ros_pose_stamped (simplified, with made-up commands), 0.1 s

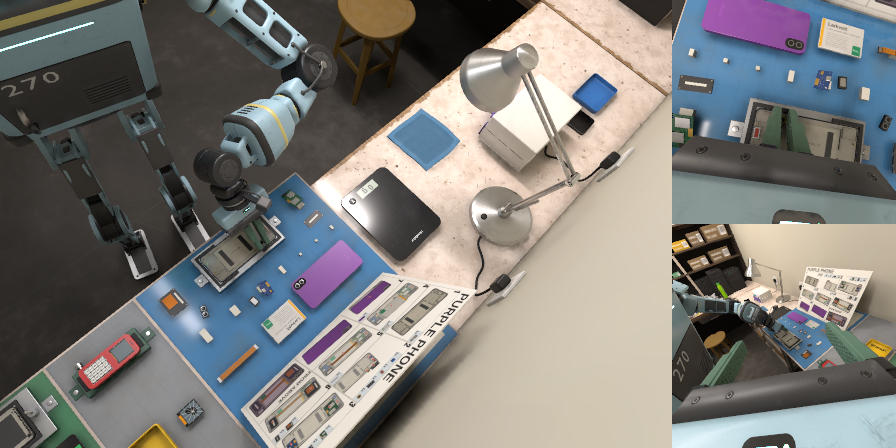R 376 -241 396, 29 92 -27, 95 -31 -2, 110. L 467 206 40, 54 14 -83, 24 -97 -1, 9. Base. Camera 810 57 1027, -28 29 -91, 50 86 12
right_pose: {position: {x: 0.3761, y: -0.2412, z: 0.3958}, orientation: {x: -0.649, y: -0.463, z: -0.484, w: 0.360}}
right_gripper: {position: 0.1100}
left_pose: {position: {x: 0.4674, y: 0.2058, z: 0.0400}, orientation: {x: -0.949, y: -0.115, z: -0.290, w: 0.040}}
left_gripper: {position: 0.0093}
base: {forward: 0.0000, left: 0.0000, turn_left: 0.000}

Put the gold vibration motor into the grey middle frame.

right_pose: {position: {x: 0.3760, y: -0.2413, z: 0.3961}, orientation: {x: -0.649, y: -0.463, z: -0.484, w: 0.360}}
left_pose: {position: {x: 0.4674, y: 0.2058, z: 0.0375}, orientation: {x: -0.949, y: -0.115, z: -0.291, w: 0.040}}
left_gripper: {position: 0.0089}
base: {forward: 0.0001, left: 0.0001, turn_left: 0.000}
